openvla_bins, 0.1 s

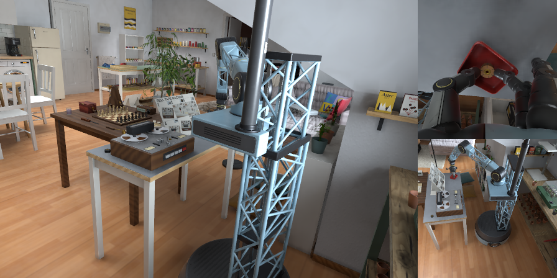R 71 -59 2037, -8 94 33, 46 -26 85, 27, tips 0 -26 175, 30 100 175, 0 24 177, -30 99 175. Base. Camera 630, 8 -94 -33

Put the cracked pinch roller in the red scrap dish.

128 128 128 128 128 128 48 128 126 128 128 128 128 128 130 128 128 128 128 128 128 128
